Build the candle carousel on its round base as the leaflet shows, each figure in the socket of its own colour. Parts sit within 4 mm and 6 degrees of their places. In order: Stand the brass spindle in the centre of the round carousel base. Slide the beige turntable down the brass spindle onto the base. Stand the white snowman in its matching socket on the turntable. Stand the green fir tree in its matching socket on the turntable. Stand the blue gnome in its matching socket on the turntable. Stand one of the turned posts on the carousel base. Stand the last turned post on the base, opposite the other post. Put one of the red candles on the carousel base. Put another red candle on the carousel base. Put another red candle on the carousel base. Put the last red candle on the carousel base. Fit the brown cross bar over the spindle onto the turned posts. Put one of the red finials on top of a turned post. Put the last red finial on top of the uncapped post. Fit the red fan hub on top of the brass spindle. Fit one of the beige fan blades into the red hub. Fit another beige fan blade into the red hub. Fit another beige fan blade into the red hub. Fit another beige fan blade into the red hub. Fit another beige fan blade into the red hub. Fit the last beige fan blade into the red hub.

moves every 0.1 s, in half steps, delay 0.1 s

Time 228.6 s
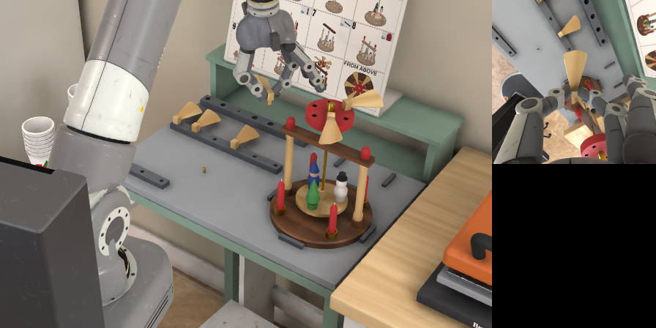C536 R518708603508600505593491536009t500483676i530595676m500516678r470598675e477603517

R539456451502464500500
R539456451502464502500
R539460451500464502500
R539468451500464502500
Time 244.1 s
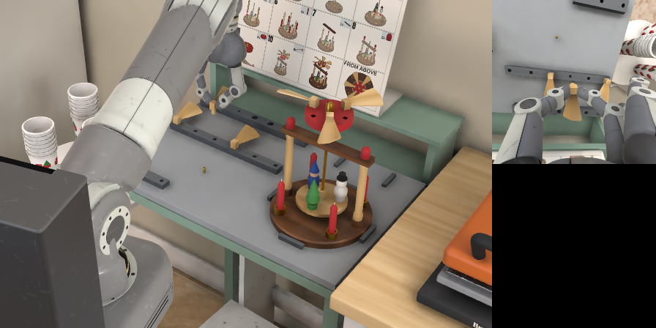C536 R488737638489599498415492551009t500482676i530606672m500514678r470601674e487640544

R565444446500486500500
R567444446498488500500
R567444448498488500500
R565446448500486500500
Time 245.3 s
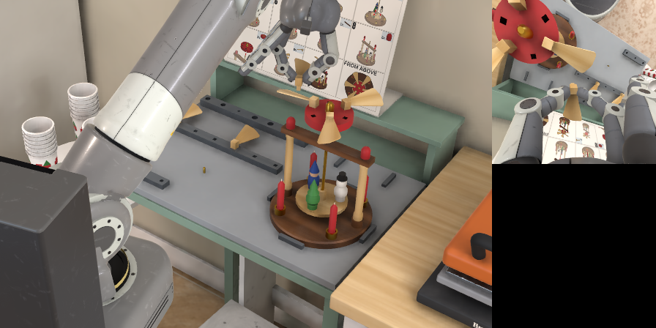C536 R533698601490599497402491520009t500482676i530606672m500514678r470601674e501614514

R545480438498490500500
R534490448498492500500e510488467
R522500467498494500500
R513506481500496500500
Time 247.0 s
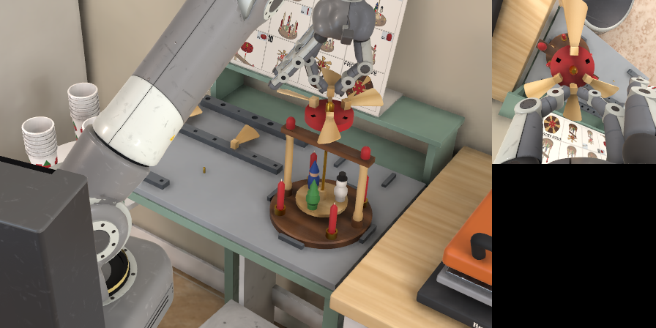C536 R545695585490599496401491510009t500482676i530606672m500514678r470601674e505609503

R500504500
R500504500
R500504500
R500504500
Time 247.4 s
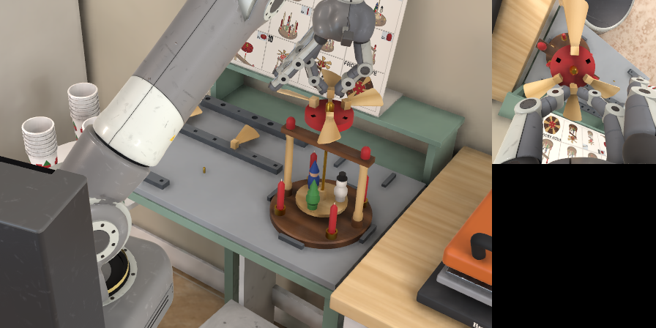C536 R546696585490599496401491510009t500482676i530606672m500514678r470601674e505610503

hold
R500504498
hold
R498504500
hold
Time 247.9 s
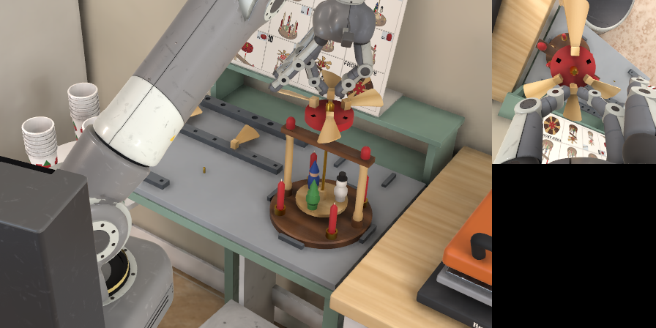C536 R546696585490599496401491510009t500482676i530606672m500514678r470601674e505610503

hold
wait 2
R498502500
hold
hold
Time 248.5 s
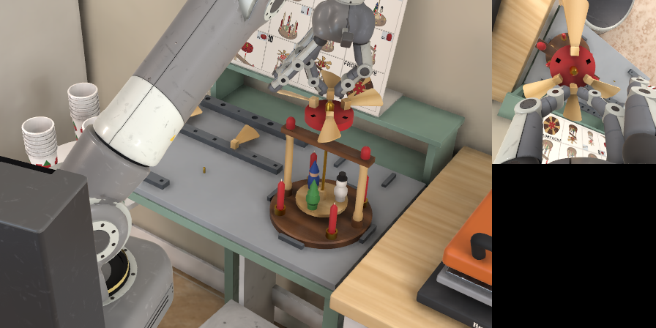C536 R545696585490599496401491510009t500482676i530606672m500514678r470601674e505610503

hold
hold
hold
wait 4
R500502502
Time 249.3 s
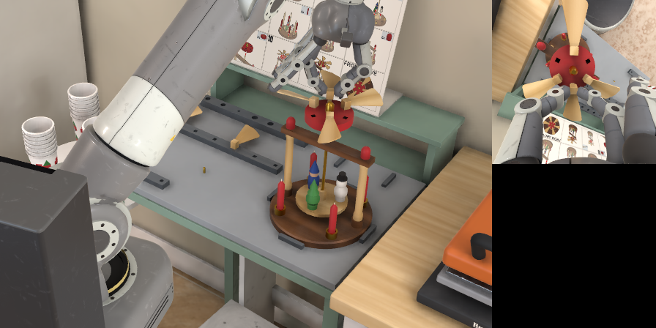C536 R545696585490599496401491510009t500482676i530606672m500514678r470601674e505610503

hold
hold
hold
hold
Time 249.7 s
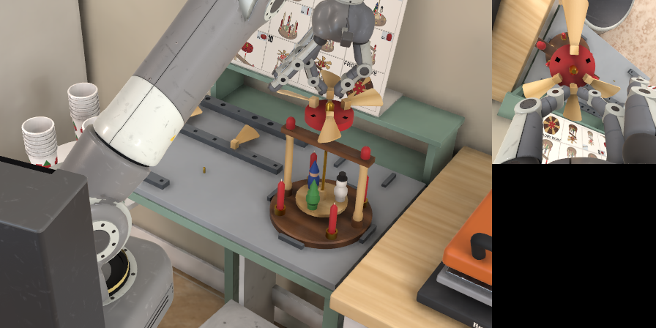C536 R545696585490599496401491510009t500482676i530606672m500514678r470601674e505610503

R500502498
hold
hold
R500504500
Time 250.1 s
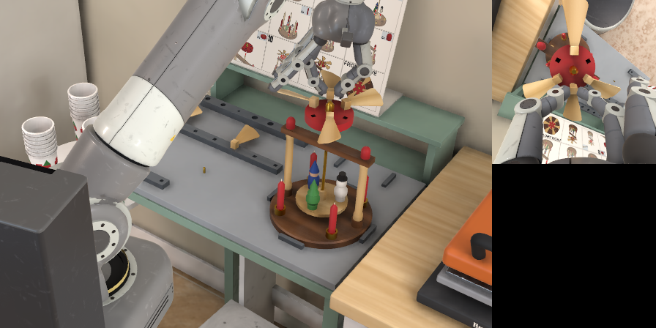C536 R545696585490599496401491510009t500482676i530606672m500514678r470601674e505610503

hold
hold
hold
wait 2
R498504500
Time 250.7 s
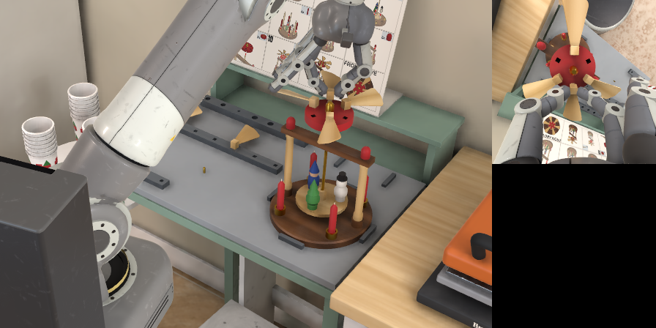C536 R545697585490599496401491510009t500482676i530606672m500514678r470601674e505610503

R498506498
R500506500
R500506500
R500508500
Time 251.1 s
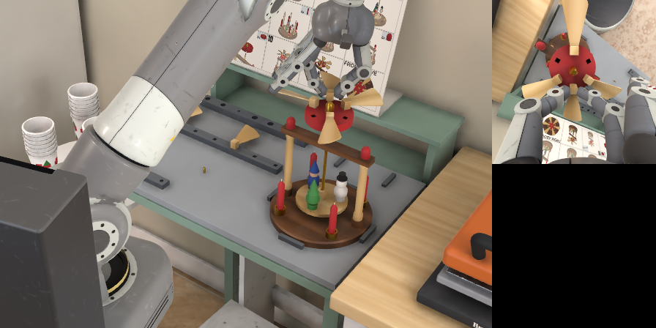C536 R545697585490599496401491510009t500482676i530606672m500514678r470601674e505610503

R500508500
R500506500
R500506500
R500506500
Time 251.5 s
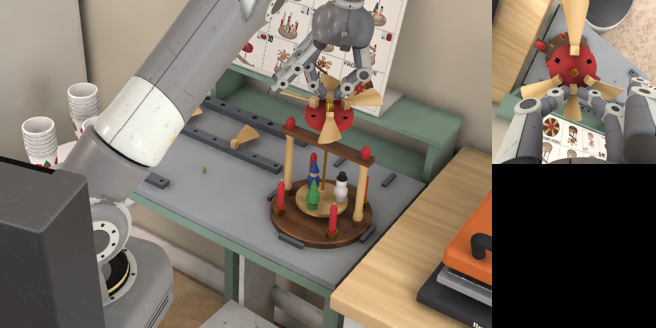C536 R545698585490599496401491510009t500482676i530606672m500514678r470601674e505610503

R500506500
hold
hold
hold
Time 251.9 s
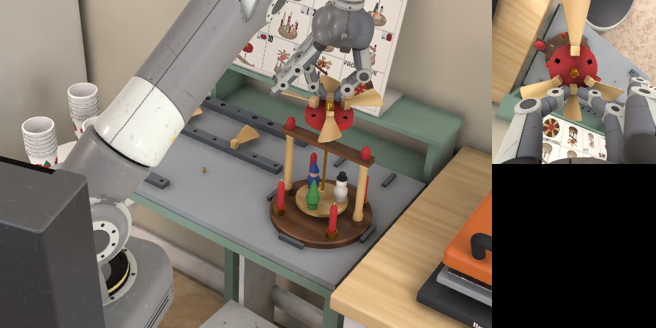C536 R545699585490599496401491510009t500482676i530606672m500514678r470601674e505610503

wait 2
R498504498t500504498m500495498r500504498
Rt500501500i500501500m500499500r500501500
R500504500t500498500m500501500
Rt500497500m500502500
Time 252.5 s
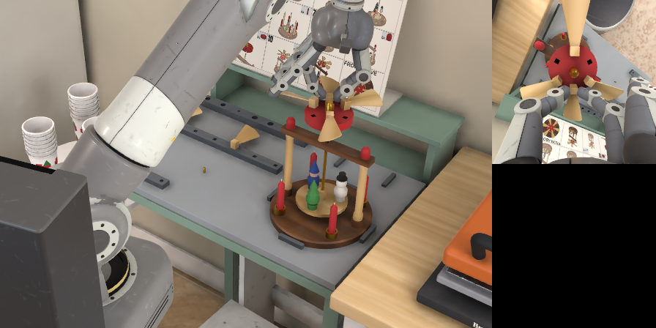C536 R545699585490599496401491510010t500482675i530606672m500515678r470602674e505610503

R500502500t500496500i500500501m500503500
R500498500m500503500r500503498
R500494500t500497500i500503498m500503500r500506497
R500490500t500499500i500508494r500509494
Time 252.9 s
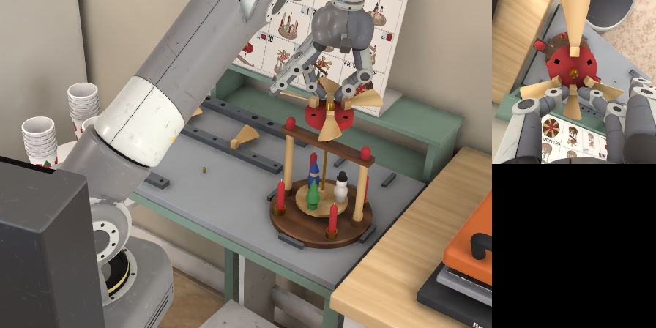C536 R545699585490599496401491510016t500478676i530606672m500518678r470600675e505610503

R500486500i500511492r500515490
R498488500i500509494m500501500r500517488
R498494498i500515488r500515489
Ri500512491r500507494
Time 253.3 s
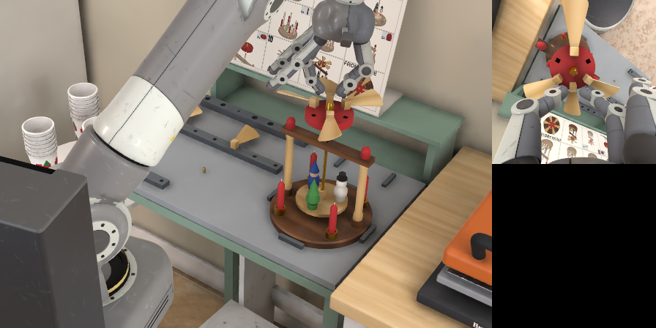C536 R545696585490599496401491510019t500477676i530610669m500520678r470614666e505610503

Ri500510492r500506495
R500502500
Rt500496500m500505500
R496494503t500493500i500502498m500507500
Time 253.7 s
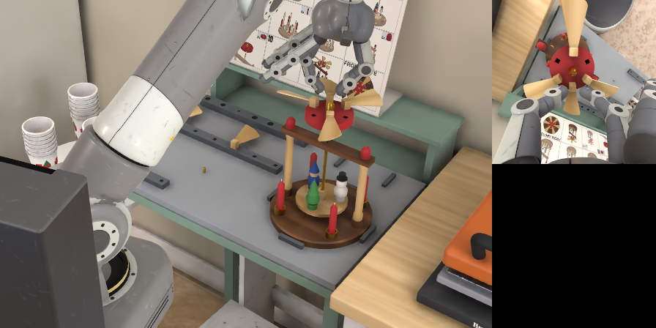C536 R545696585490599496401491510020t500477676i530623659m500520678r470623658e505609503

R491486508500502498500i500501499
R475482519500506498500
R457482531498508500500
R440492547498512500500
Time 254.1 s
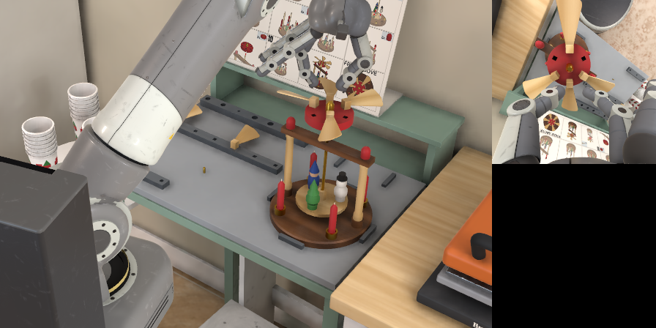C536 R544693586491600496401492511032t500472676i530624657m500526678r470624658e503609504

R432508559498516498500
R429528563498518498500
R433546562500518500500
R443562560500518500500
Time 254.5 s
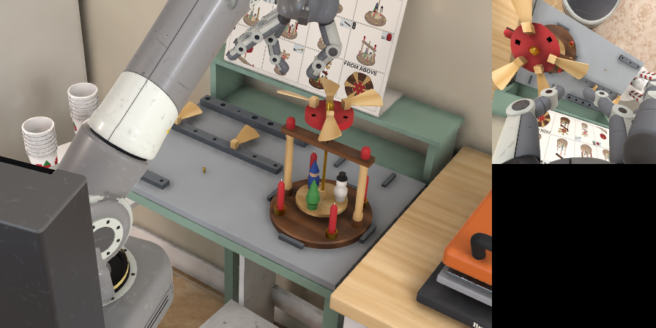C536 R528694599491599495403492524033t500470676i530624657m500527678r470624657e498610512

R450570557500518500500
R454578554500518500500
R457582549500518500500
R461584549502516500500
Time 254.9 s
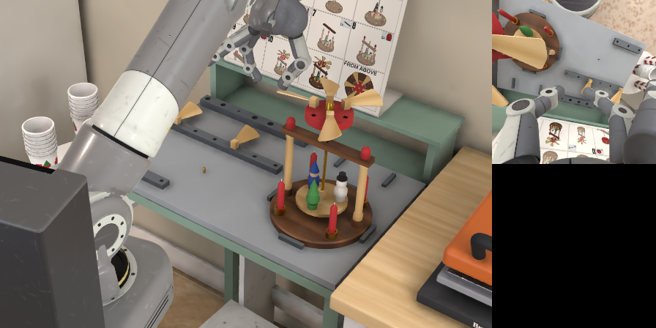C536 R516708611490599495407493537033t500470676i530624657m500527678r470624657e496618522

R462586546502516500500e502546538
R462588544500516502500
R466588544500516502500
R467590539502514500500
